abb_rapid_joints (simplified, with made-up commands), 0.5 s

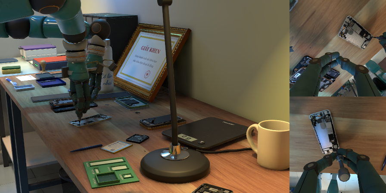R joints 123 55 -102 101 100 -67 152, 509 -114 61, 0 0 -100, 10 -99 0, 3, tips 0 -10 145, 12 8 146, -12 12 145. L joints 108 27 -70 47 -81 95 -95, 581 20 56, -28 -12 -95, -70 -65 29, 0, tips 0 4 144, 12 -4 146, -12 -5 146. Torso joints 383. Base. Camera 172 -1256 391, 43 87 -25, 90 -45 -2
T_ROB_R: MoveAbsJ [123.0,55.4,-101.8,101.1,100.2,-67.4,152.1], v10, fine, tool0;
T_ROB_R: g_MoveTo 3.3;
T_ROB_R: Set_thumb [0.0,-10.2,144.5];
T_ROB_R: Set_index [11.5,8.3,146.1];
T_ROB_R: Set_middle [-11.5,12.1,145.4];
T_ROB_L: MoveAbsJ [107.7,26.7,-70.0,46.5,-80.6,94.8,-94.9], v10, fine, tool0;
T_ROB_L: g_MoveTo 0.0;
T_ROB_L: Set_thumb [0.0,4.3,144.5];
T_ROB_L: Set_index [11.5,-3.6,146.3];
T_ROB_L: Set_middle [-11.5,-5.0,145.9];
Set_torso [382.7];
Set_base [0.0,0.0,0.0];

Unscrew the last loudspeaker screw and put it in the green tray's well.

T_ROB_R: MoveAbsJ [123.4,55.7,-101.5,101.2,100.6,-67.9,152.0], v10, fine, tool0;
T_ROB_R: g_MoveTo 0.0;
T_ROB_R: Set_thumb [0.0,3.6,138.6];
T_ROB_R: Set_index [11.5,3.4,144.1];
T_ROB_R: Set_middle [-11.5,-3.9,138.5];
T_ROB_L: Set_thumb [0.0,2.7,144.0];
T_ROB_L: Set_index [11.5,-2.6,145.6];
T_ROB_L: Set_middle [-11.5,-4.1,145.5];
Set_base [0.2,0.0,0.0];
